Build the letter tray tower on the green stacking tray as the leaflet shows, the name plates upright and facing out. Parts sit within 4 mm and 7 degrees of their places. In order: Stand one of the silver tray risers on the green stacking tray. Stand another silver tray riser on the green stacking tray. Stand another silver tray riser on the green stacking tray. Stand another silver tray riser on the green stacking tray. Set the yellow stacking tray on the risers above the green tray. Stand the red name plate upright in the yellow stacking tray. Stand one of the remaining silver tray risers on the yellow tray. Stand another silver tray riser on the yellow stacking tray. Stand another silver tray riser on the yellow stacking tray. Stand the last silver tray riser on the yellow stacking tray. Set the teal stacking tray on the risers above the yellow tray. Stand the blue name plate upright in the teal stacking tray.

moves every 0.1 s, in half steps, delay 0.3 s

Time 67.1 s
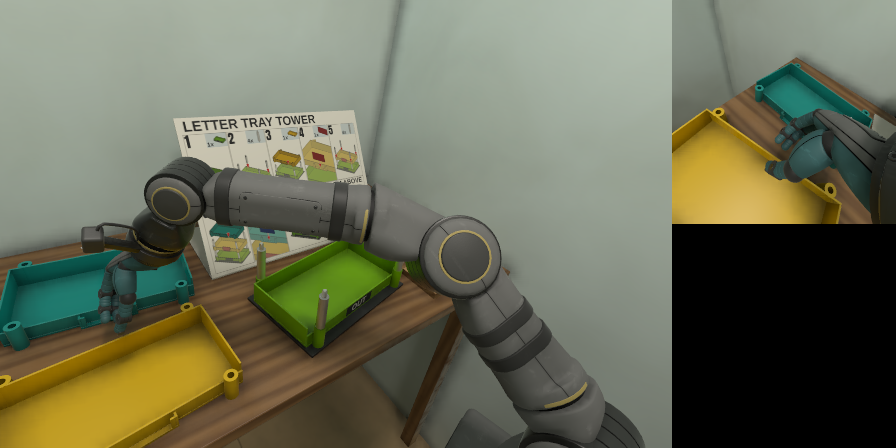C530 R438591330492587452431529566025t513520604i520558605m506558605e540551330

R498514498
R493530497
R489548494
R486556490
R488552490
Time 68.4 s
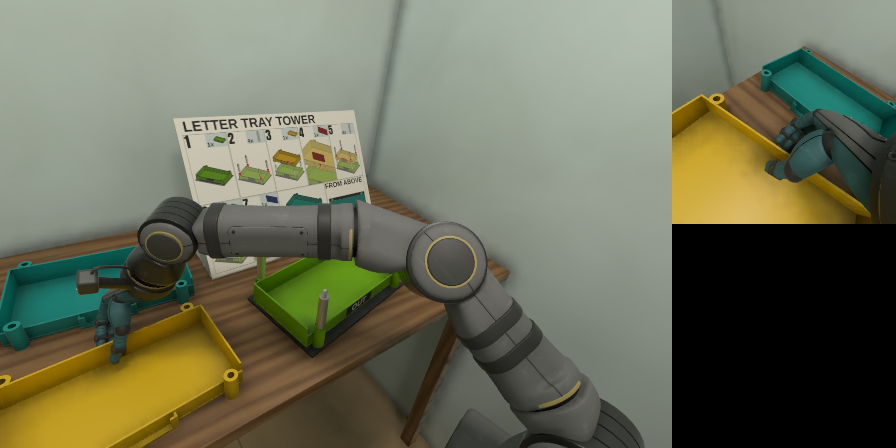C530 R435603328491587452431529566025t513520604i520558605m506558605e538554332

Rt500512499i499492499m498491497
Rt501512498i499491498m500491496
Rt501510498i499492498m500492497
Ri499492498m500492498
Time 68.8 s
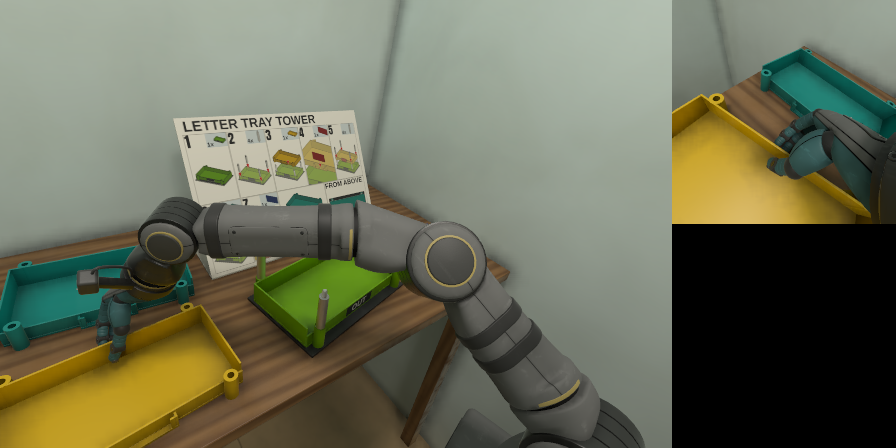C530 R435603328491587452431529566013t513527604i518553605m504552604e538554332

Rt502512497i499492497m500493498
Ri500491497m500492498
Rt502514496i500490496m501492496
Rt502515495i499490495m501491495
Ri498490495m501490494
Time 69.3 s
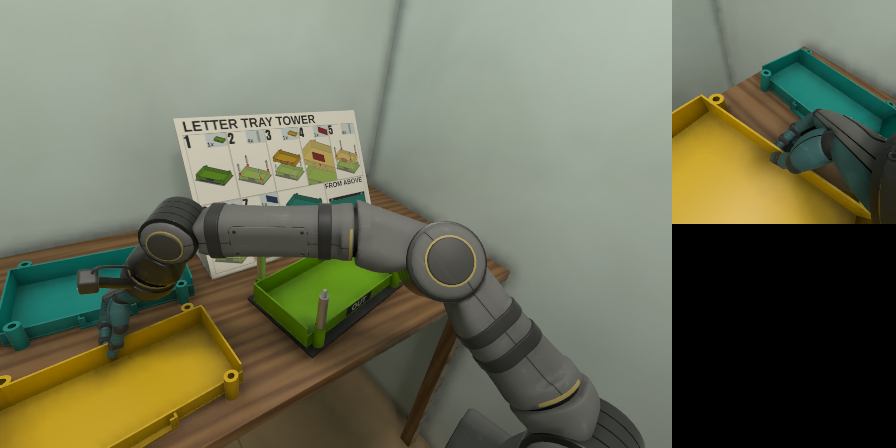C530 R435603328491587452431529566000t513533604i518545603m503546602e538554332

Ri498490495m500490494
R502500500498500500500
hold
hold
R500482502i500494497
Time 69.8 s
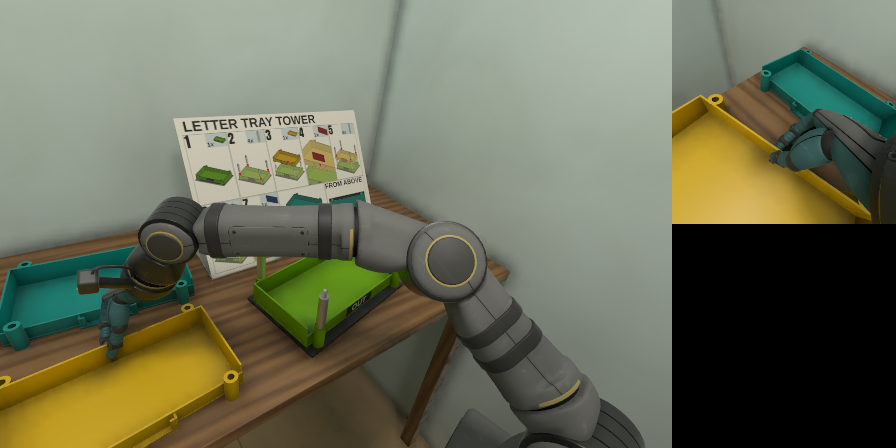C530 R435603328491588452430529566000t513533605i517543603m503544602e538554332

R500464502i499490495
R500450502
R502452500m502493495
R502466500m502495497
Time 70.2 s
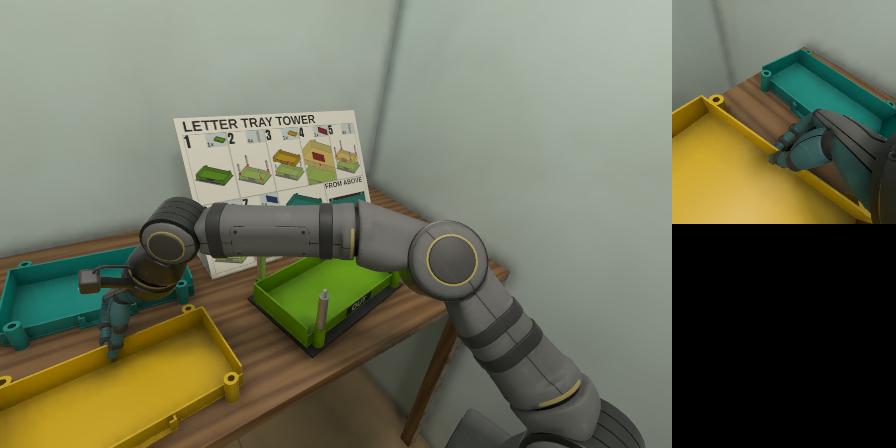C530 R435602328491587452430529566000t513532605i517543603m501544602e538554332

hold
hold
hold
hold
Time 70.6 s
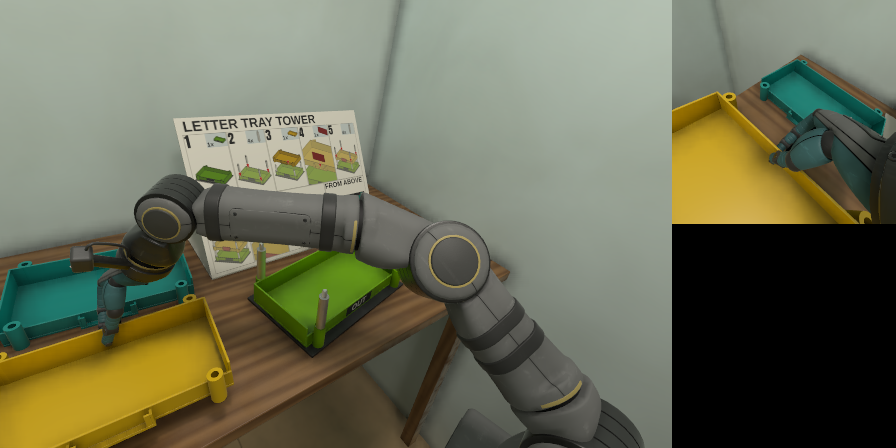C530 R435595328491587452430529566000t513532605i514543602m502542601e538553330

hold
hold
hold
hold
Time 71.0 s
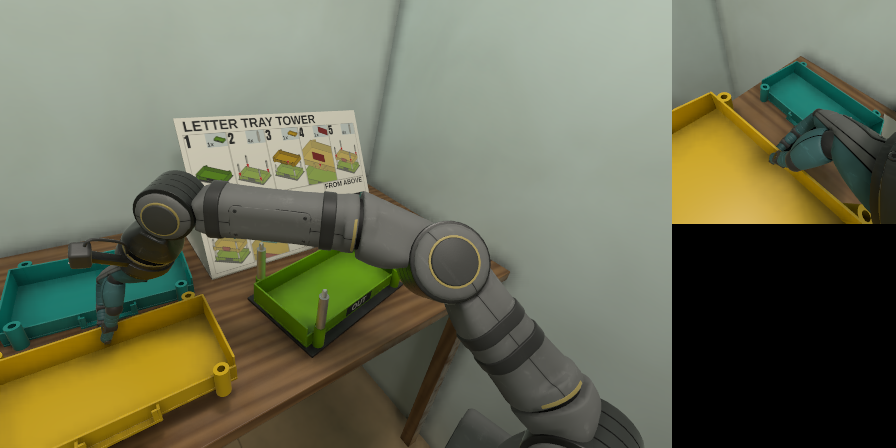C530 R435594328491587452430529566000t513532605i514543602m503542601e538553330

R515484506500498500500
R530468514
R552442523500496500500
R567426531498494500500
R578414535498494500500
R584410538500494500500
R587412542500492500500
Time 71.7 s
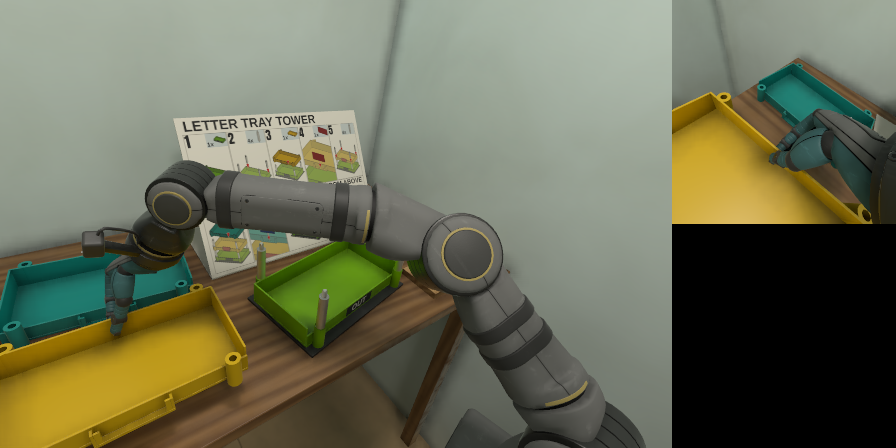C530 R438591330491587452430529565000t513532605i515543602m503542601e542550331

R588420552500492500500
R588438566500490500500e564480513
R590454578500490500500e561488519
R587472588500490500500e558498524
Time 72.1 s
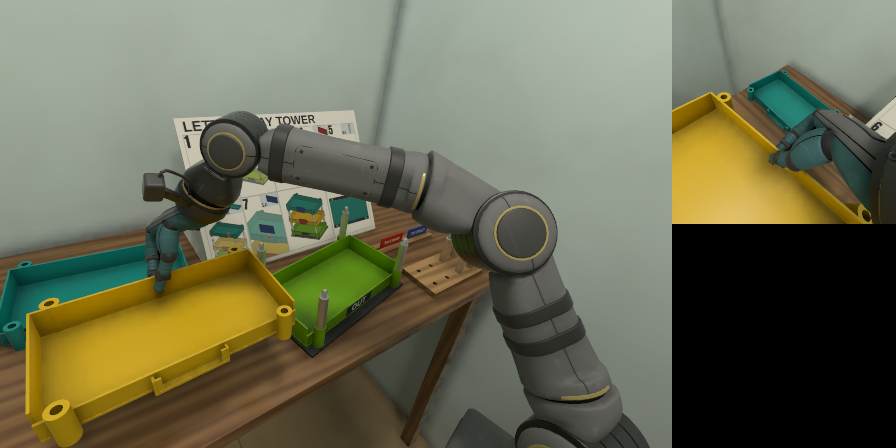C530 R453575336492588452427528563000t513532605i515542602m503542601e554541332

R586484595500490500500
R583494599498490500500
R581498601498490502500
R581502601500490502500
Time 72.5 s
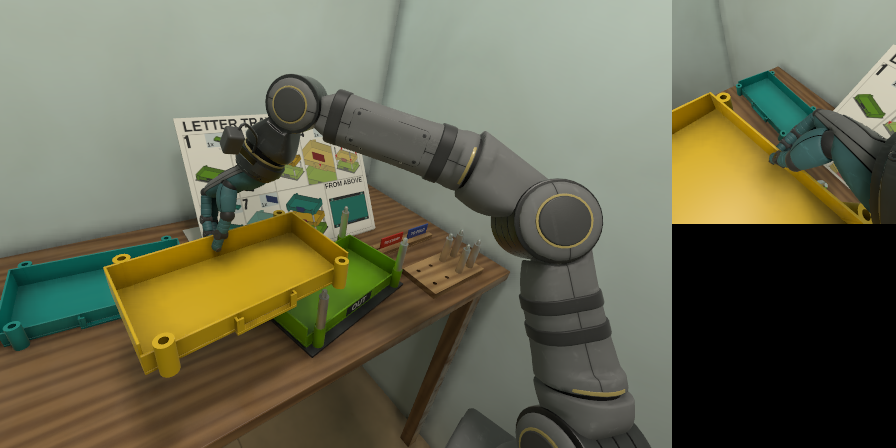C530 R466566347494588453424527559000t513532605i515542602m503542601e565538334

R579506600500490502500
R576514596500490500500
R570520591500492500500
R557520573500494500500e515528532
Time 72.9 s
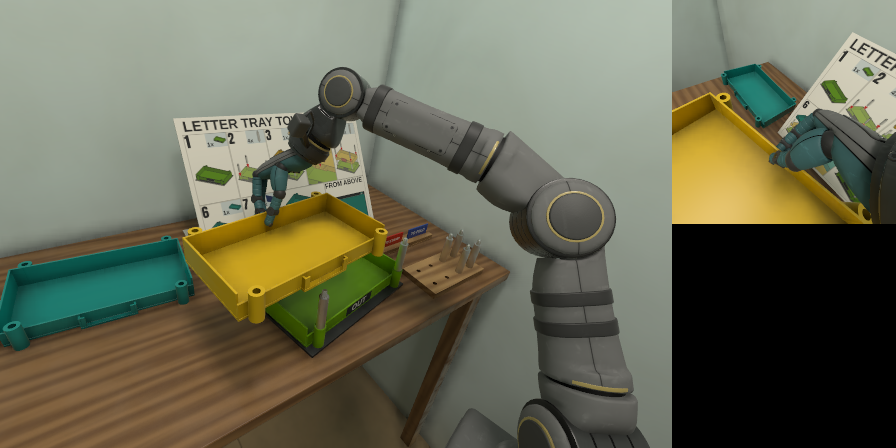C530 R482565367495588452420525554000t513532605i515542602m503542601e573540339

R540514551500496500500
R522508527
R508502511500498498500
hold
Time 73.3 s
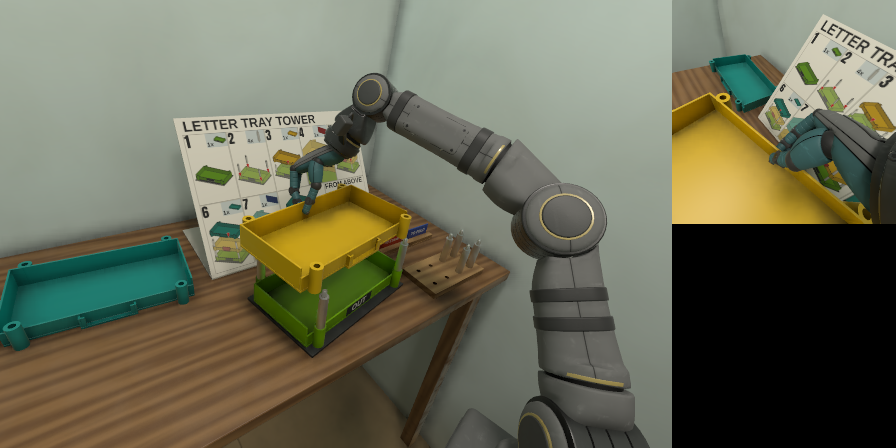C530 R495568383497588452417524550000t513532605i515542602m503542601e577544345

R500498500
hold
hold
hold
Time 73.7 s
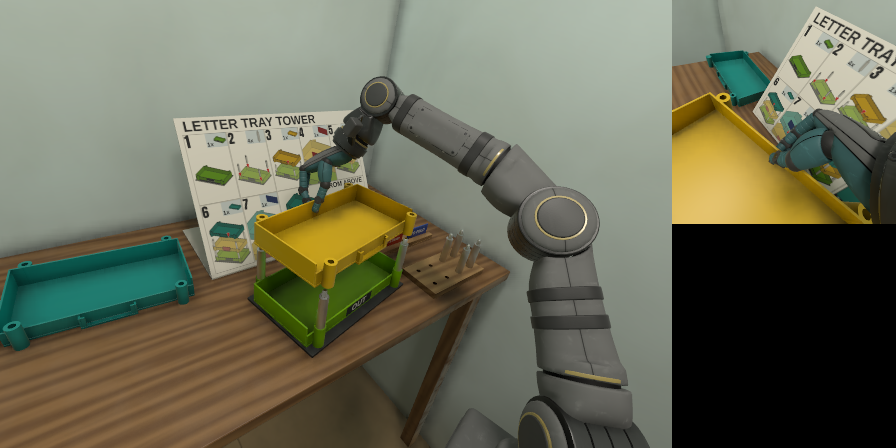C530 R498569386498588452416524548000t513532605i515542602m503542601e577546347

hold
R500498498
hold
hold
R500500500
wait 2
R500500500
R500506500500502500500
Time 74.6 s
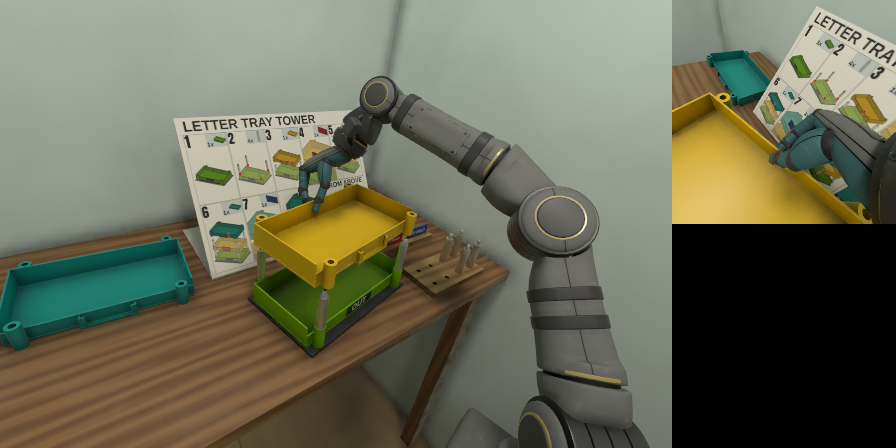C530 R497569386498588452416524548000t513532605i515542602m503542601e577546347

R502510500500504500500
R502512500
R502510500
R500510500
R500512500
